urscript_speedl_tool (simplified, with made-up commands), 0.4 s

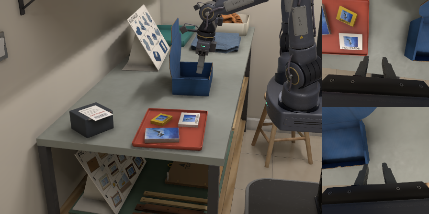R 223 530 1990, -13 99 3, 20 -1 98, 33. L 141 531 1571, -14 99 2, 20 0 98, 33. Base. Camera 1540, -1 40 92, 100 2 0

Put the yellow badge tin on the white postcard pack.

right: speedl(in_tool([0.000, 0.000, 0.000, 0.00, 0.00, 0.00]), a=5)
right: rq_move(178)
left: speedl(in_tool([0.056, -0.060, 0.030, -0.06, -0.05, 0.86]), a=5)
left: rq_move(101)
set_base([0.000, 0.000, 0.000])
